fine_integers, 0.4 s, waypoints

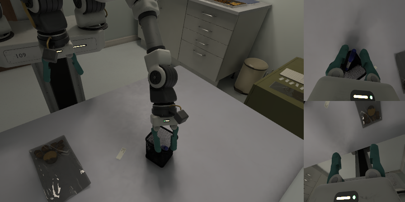R 402 -11 257, 0 0 -100, 0 -100 0, 72. L 661 178 115, 53 -20 -82, -36 -93 -1, 28. Camera 903 -45 551, -63 43 -65, 51 86 7
40245,-1055,25660,31391,-5,-18,7200,66143,17790,11498,28510,-5408,8975,2801

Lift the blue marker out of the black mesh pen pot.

40252,-1048,25656,31397,-4,-4,7200,66195,17797,11560,28430,-5368,9031,1
